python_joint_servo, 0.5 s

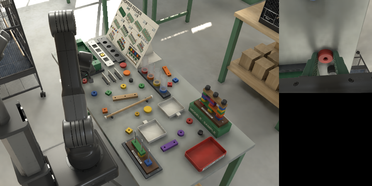R joints -71 48 93 19 22 143, 263 494 16, -1 34 -94, -100 -3 0, 33. Torso joints 464. Base. Camera -89 -707 1143, 37 60 -71, 86 -51 1
arm.servo_j([-1.245, 0.836, 1.616, 0.338, 0.375, 2.493])
arm.gripper.move(0.033)
torso.move(0.464)
base.move(0.000, 0.000, 0.000)

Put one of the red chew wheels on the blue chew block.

arm.servo_j([-1.236, 0.695, 1.649, 0.273, 0.482, 2.559])
arm.gripper.move(0.000)
